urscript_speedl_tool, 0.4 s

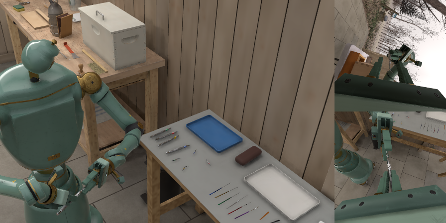R -323 1050 959, 40 74 55, 89 -18 -41, 9. L -288 1065 1028, -44 -10 -90, 19 -98 1, 40. Camera 1291, 1 57 82, 100 -2 0

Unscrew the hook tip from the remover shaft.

speedl(in_tool([0.000, 0.000, 0.000, 0.00, 0.00, 0.00]), a=5) # right
rq_move(255) # right
speedl(in_tool([-0.003, 0.002, 0.004, 0.00, -0.01, 2.06]), a=5) # left
rq_move(163) # left
